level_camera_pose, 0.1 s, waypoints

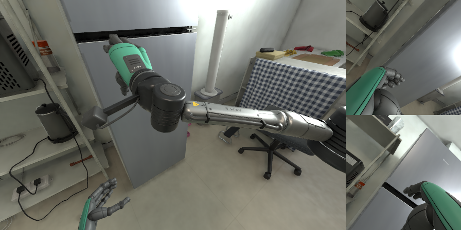R -147 122 351, -50 47 73, -27 -88 38, 96, tips 16 -12 123, 21 105 124, 4 106 126, -13 106 122, -28 104 102. L -185 486 206, 70 17 70, 72 -12 -69, 80, tips 15 1 124, 21 -94 126, 4 -94 125, -13 -95 122, -28 -96 107. Base. Head 0 24. Camera 614, 0 61 79, 100 0 0
R463530338450547573473412538096t500500500i500500500m500500500r500500500l500500500 L454621302570517570572488431080t500500500i500500500m500500500r500500500l500500500 B500500500 E500500

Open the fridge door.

Rm501499500l500501500 L454621301570517569571488431079 B541516499 E498500
